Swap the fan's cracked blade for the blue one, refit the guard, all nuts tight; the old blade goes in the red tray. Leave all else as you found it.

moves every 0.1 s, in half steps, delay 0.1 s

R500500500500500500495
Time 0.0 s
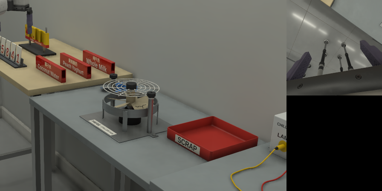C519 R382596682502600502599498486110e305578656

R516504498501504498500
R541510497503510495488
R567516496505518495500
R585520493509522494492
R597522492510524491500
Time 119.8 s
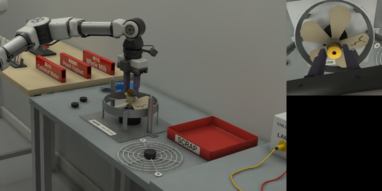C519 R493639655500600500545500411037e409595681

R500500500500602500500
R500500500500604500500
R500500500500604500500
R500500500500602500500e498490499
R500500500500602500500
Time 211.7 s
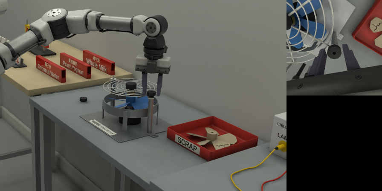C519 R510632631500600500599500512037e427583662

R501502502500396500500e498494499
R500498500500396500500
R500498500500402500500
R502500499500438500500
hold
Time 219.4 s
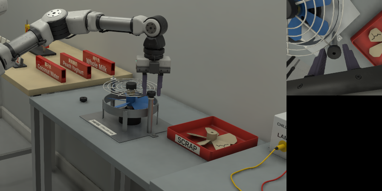C519 R511632631500600500596500527037e427582662

R501502502500398500500
R500500500500436500500
R499498498
hold
R501502502500500500481
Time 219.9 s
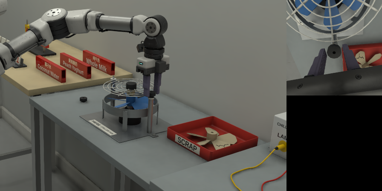C519 R511632631500600500572500569037e427582662

hold
R500500500
hold
hold
hold
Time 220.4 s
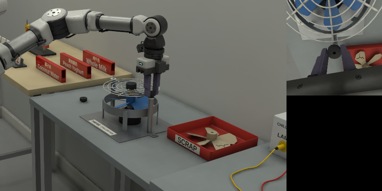C519 R510632631500600500572500569028e427582662

R502500499500508500500
R502500499500546500500
R502500499500588500500
R500500500500606500500
R500500500500610500500
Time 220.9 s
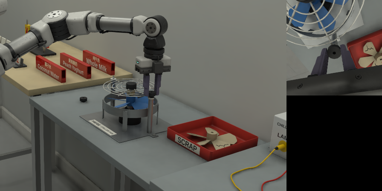C519 R511632631500600500597500523028e428584662

R500500500500610500500
R500500500500610500500
R500500500500610500500
R500500500500610500500
R500500500500610500500
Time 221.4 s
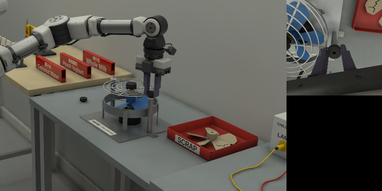C519 R511632631500600500570500428028e429589664

R500500500500610500500
R500500500500610500500
R500502500500610500500
R500502500500610500500
R498502501500608500500
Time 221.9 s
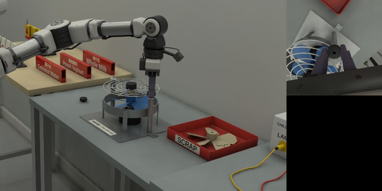C519 R511632631500600500474500403028e430592664

R498502501500608500500
R499502502500610500500
R501502502500610500500e500498500
R501502502502610499500
R501502502502610499500
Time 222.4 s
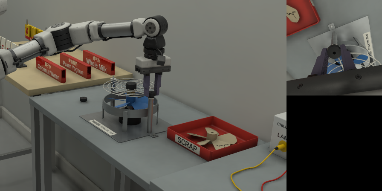C519 R511632631500600500404500472028e430594664

R501502502500610500500
R501502502500610500500
R501502502500608500500e500500500
R501502502500608500500e496484499
R501502502500610500500
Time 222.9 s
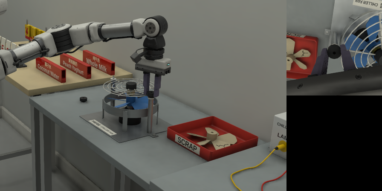C519 R511632631500600500426500568028e430594664

R501502502500610500500
R501502502500610500500
R501502502500610500500
R501502502500602500510
R500502500500564500500
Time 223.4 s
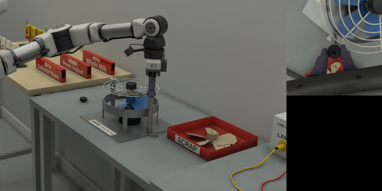C519 R511632631500600500518500598028e431596664

hold
hold
R502500499500500500500
hold
hold
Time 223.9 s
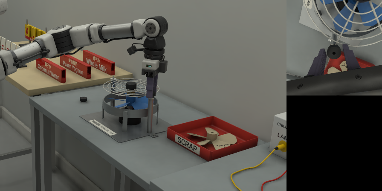C519 R511633631500600500528500596038e431596664

hold
R500500500500454500500
R500500500500408500500
R500500500500392500500
R498500501500392500500
R500498500500392500500
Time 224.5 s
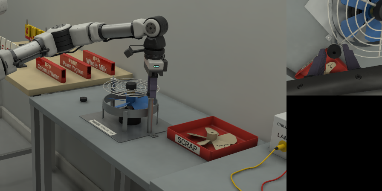C519 R511633631500600500465500594038e430594664

R500498500500390500500
R500500500500390500500
R501500502500390500500
R500500500500390500500
R500500500500392500500
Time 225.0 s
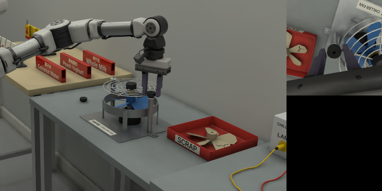C519 R511633631500600500402500519038e429590664

R500500500500392500500
R500500500500390500500
R500500500500390500500
R500500500500392500500
R500498500502392499500
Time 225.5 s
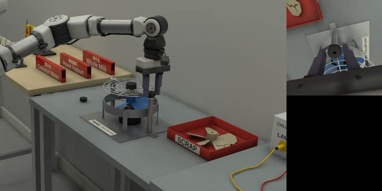C519 R511633631500600500433500426038e428586663

R500498500499390498500
R500500500499390498500
R500500500500390500500
R501500498500392500500e503500497
R500500500500392500500
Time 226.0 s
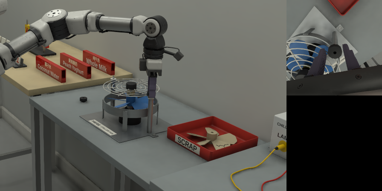C519 R511633631500600500529500404038e427582662

R501502502500390500500e500500500
R500498500500390500500e502508501
R499500498500390500500
R500500500500390500500e498496499
R500500500500392500500e499508504
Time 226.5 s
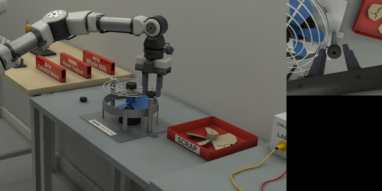C519 R511633631500600500597500476038e427582662

R500500500500392500500
R500500500500390500500
R500498500500398500500
R500500500500436500500
hold
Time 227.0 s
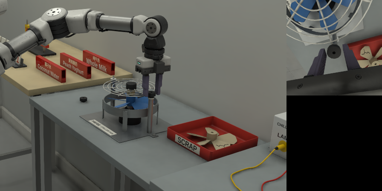C519 R511632631500600500576500565038e427580661

hold
R500500500500500500480
hold
hold
hold
hold
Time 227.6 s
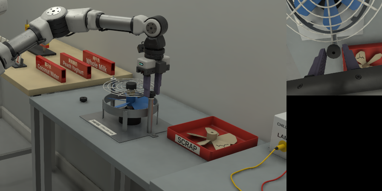C519 R511633631500600500573500568028e427580661

hold
R501500502500508500500
R501500502500546500500
R501500502500586500500
R501500502500606500500
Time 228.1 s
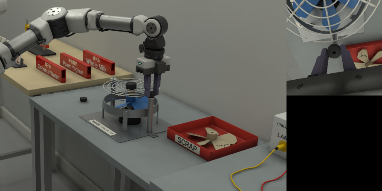C519 R511633631500600500587500550027e427582661

R501500502500610500500
R501500502500610500500
R501500502500610500500
R501500502500610500500
R501500502500608500500
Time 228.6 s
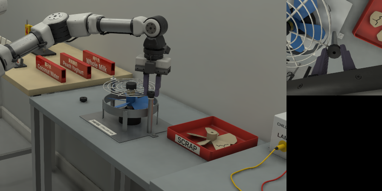C519 R511633631500600500588500452027e428587663

R501500502500608500500
R502500501500610500500
R502500501500610500500
R501500502500610500500
R501502502500610500500
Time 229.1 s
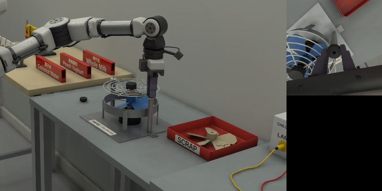C519 R511633631500600500504500400027e429591664

R501502502500610500500
R502502501500608500500
R502502499500608500500
R500502500500610500500
R500502500500610500500
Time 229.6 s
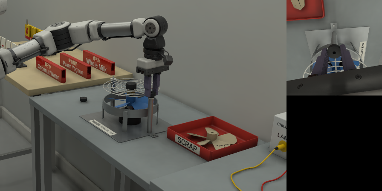C519 R511633631500600500417500444027e430594664

R500502500500610500500e498496501
R500502500500610500500
R500502500500610500500
R500502500500610500500
R500502500500610500500
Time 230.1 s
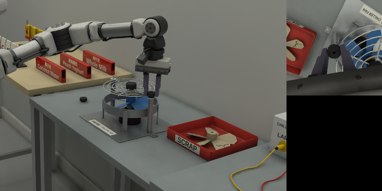C519 R511633631500600500410500543027e430595664

R500502500500608500500e498490499
R500502500500608500500
R500502500500610500500
R500502500500610500500
R500502500500602500510
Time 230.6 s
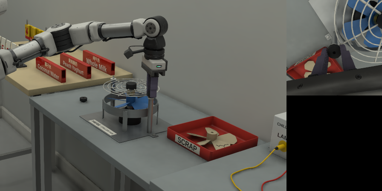C519 R511633631500600500490500599027e431595664

R500502500500564500500
R500502500500524500500
hold
hold
hold
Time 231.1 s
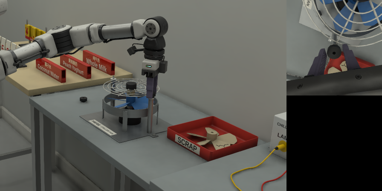C519 R511633631500600500528500596037e431596664

R500498500500456500500
R500498500500412500500
R501500502500396500500
R501500502500396500500
R500500500500396500500
